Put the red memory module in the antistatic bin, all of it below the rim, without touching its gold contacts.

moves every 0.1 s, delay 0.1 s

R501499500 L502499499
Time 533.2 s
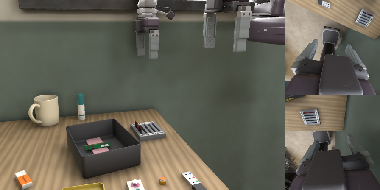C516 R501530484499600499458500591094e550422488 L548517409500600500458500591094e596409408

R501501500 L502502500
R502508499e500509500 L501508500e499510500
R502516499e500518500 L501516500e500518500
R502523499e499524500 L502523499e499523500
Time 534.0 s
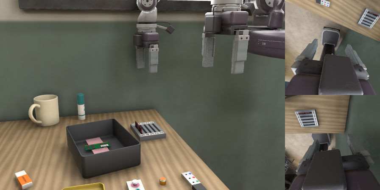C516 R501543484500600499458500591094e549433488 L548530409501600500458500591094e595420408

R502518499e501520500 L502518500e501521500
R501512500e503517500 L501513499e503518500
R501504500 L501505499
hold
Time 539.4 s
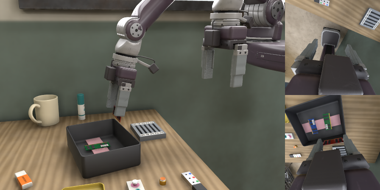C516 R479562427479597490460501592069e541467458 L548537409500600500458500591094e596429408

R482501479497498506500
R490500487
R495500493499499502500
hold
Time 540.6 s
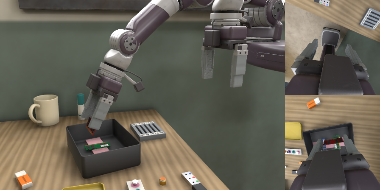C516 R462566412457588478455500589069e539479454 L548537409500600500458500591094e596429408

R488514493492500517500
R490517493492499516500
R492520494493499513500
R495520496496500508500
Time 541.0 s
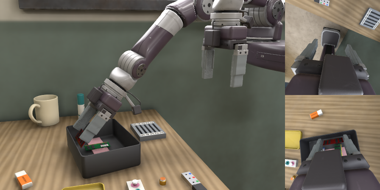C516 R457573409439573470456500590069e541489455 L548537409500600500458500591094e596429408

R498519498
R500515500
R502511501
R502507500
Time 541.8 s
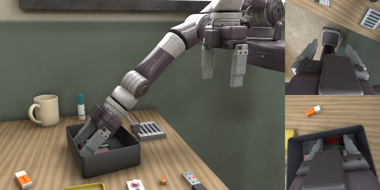C516 R456583409435569468456500590070e544506457 L548537409500600500458500591094e596429408

hold
R501499500500500500512
hold
hold
hold
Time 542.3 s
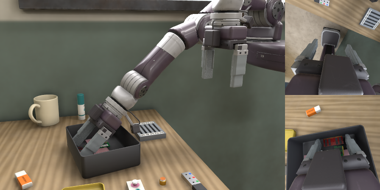C516 R456583408435569468456500590081e544505457 L548537409500600500458500591094e596429408

R502494501
R502486501
R503475501501500499500
R506464502503500495503
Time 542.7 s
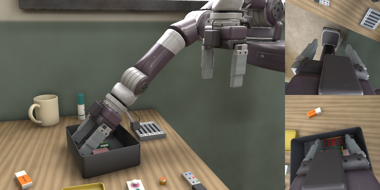C516 R456579409436569468456500590081e544503457 L548537409500600500458500591094e596429408

R510461504505500490513
R513464507507500486500
R517470508508500484500
R520473507507500484500
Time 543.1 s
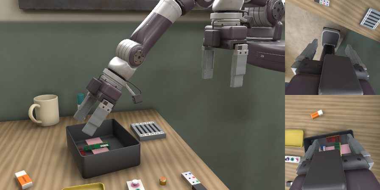C516 R459564411446580474456500590094e540480454 L548537409500600500458500591094e596429408

R518477507506500487500
R513484505504500491500
R508491503
R504496502501500498500
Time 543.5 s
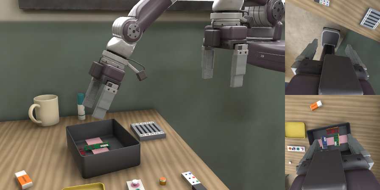C516 R465557413460589480456500590094e540470455 L548537409500600500458500591094e596429408

hold
R501499500
hold
hold
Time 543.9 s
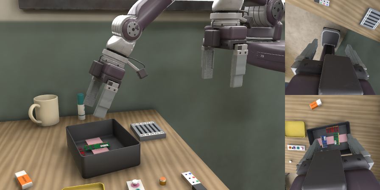C516 R466556414461590480456500590094e540469455 L548537409500600500458500591094e596429408

hold
hold
hold
hold
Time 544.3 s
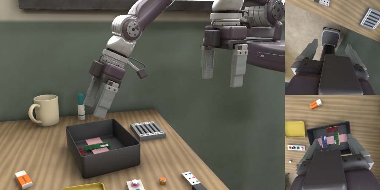C516 R466556414461590480456500590094e540469455 L548537409500600500458500591094e596429408

hold
hold
hold
hold
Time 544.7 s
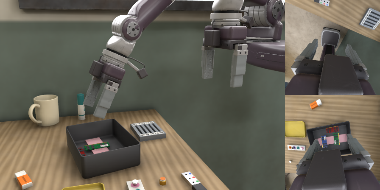C516 R466556414461590480456500590094e540469455 L548537409500600500458500591094e596429408

done
